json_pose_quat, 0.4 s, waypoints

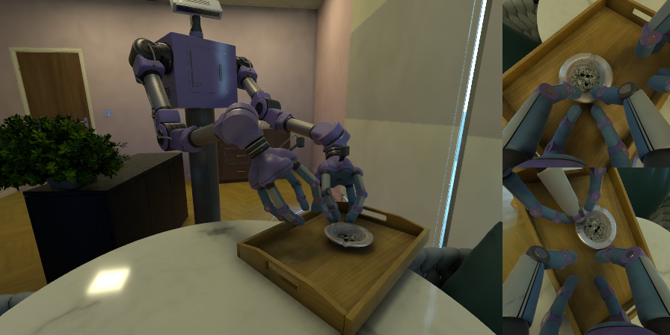R 765 -183 836, 47 32 -82, 42 -90 -11, 49, tips 0 -35 179, 35 0 179, 0 34 179, -35 0 179. L 816 -63 799, 42 -52 -74, -23 -85 47, 32, tips 0 26 179, 25 1 179, 0 -26 179, -26 0 179. Camera 1083 -641 1081, -72 66 -23, 68 73 -3
{"right": {"position": [0.765, -0.183, 0.836], "rotation": [0.113, -0.936, -0.189, -0.273], "gripper": 0.049, "thumb": [0.000, -0.035, 0.179], "index": [0.035, 0.000, 0.179], "middle": [0.000, 0.034, 0.179], "ring": [-0.035, 0.000, 0.179]}, "left": {"position": [0.816, -0.063, 0.799], "rotation": [0.268, 0.931, -0.051, 0.243], "gripper": 0.032, "thumb": [0.000, 0.026, 0.179], "index": [0.025, 0.001, 0.179], "middle": [0.000, -0.026, 0.179], "ring": [-0.026, 0.000, 0.179]}}

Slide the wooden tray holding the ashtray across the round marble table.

{"right": {"position": [0.728, -0.189, 0.833], "rotation": [0.011, -0.938, -0.274, -0.210], "thumb": [0.000, -0.034, 0.179], "index": [0.034, 0.000, 0.179]}, "left": {"position": [0.799, -0.034, 0.851], "rotation": [0.268, 0.931, -0.051, 0.242], "gripper": 0.031, "thumb": [0.000, 0.025, 0.179], "index": [0.025, 0.001, 0.178], "ring": [-0.025, 0.000, 0.179]}}
